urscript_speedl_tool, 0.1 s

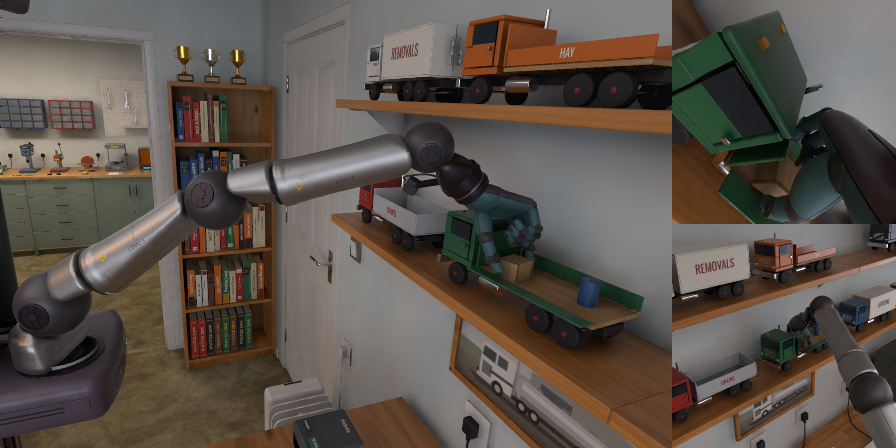R 299 237 640, 32 89 -32, 86 -13 50, 39, tips 15 9 124, 16 84 125, 6 43 74, -10 40 66, -21 39 59. Camera 1716, 1 28 96, 100 -4 0

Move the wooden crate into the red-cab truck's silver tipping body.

speedl(in_tool([0.000, -0.005, 0.000, 0.00, 0.00, 0.00]), a=5)
rq_move(151)
set_thumb([0.000, 0.000, 0.000])
set_index([0.000, 0.000, 0.000])
set_middle([0.000, 0.000, 0.000])
set_ring([0.000, 0.000, 0.000])
set_little([0.000, 0.000, 0.000])
